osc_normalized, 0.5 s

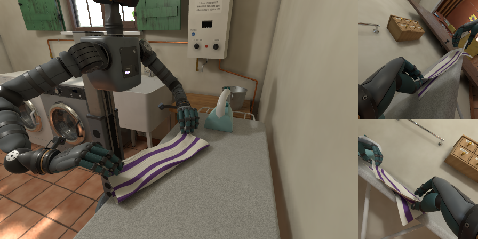R 313 -404 911, 74 27 -61, 58 21 79, 28, tips 15 29 127, 22 70 129, 5 74 130, -15 75 127, -33 76 112. L 419 -136 911, 35 -72 -60, -26 54 -80, 0, tips 14 -42 123, 22 -56 127, 3 -58 125, -13 -57 123, -29 -60 110. Camera 607 -688 1230, -32 85 -42, 93 36 1

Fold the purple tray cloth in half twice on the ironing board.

[-0.054, -0.019, 0.048, 0.000, 0.000, 0.000, -1.00, 0.000, -0.067, -0.018, -0.005, 0.057, -0.018, -0.001, 0.045, -0.010, 0.013, 0.060, -0.020, 0.013, 0.061, -0.029, -0.038, 0.071, 0.051, 0.000, 0.000, 0.000, 0.25, -0.002, 0.049, 0.001, -0.001, -0.039, -0.007, 0.005, -0.039, -0.004, 0.003, -0.047, -0.005, 0.013, -0.026, -0.005]
